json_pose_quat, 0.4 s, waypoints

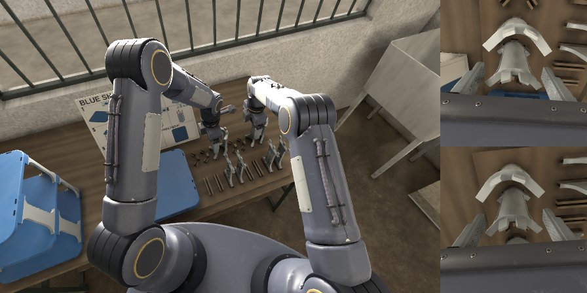R 614 9 121, 0 0 -100, -83 -56 0, 88. L 513 158 121, 0 0 -100, -83 -56 0, 88. Base. Camera 43 16 834, 53 12 -84, 22 -98 0
{"right": {"position": [0.614, 0.009, 0.121], "rotation": [0.001, 0.884, -0.467, -0.001], "gripper": 0.088}, "left": {"position": [0.513, 0.158, 0.121], "rotation": [0.000, 0.883, -0.469, -0.001], "gripper": 0.088}, "base": [0.000, 0.000, 0.000]}

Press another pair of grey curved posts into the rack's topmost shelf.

{"right": {"position": [0.614, 0.009, 0.122], "rotation": [0.001, 0.883, -0.470, -0.001], "gripper": 0.044}, "left": {"position": [0.513, 0.158, 0.122], "rotation": [0.003, 0.880, -0.475, -0.001], "gripper": 0.036}, "base": [0.000, 0.000, -0.001]}
